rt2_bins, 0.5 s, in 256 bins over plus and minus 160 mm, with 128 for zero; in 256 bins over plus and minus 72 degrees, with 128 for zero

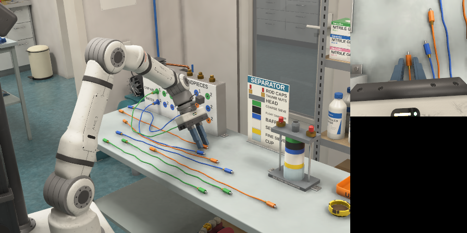R 565 122 16, 15 -48 -87, -95 -31 1, 19. Base. Camera -160 -1192 722, 40 84 -37, 89 -45 -6

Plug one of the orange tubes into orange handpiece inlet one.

0 128 129 141 128 128 134 254 128 128 128
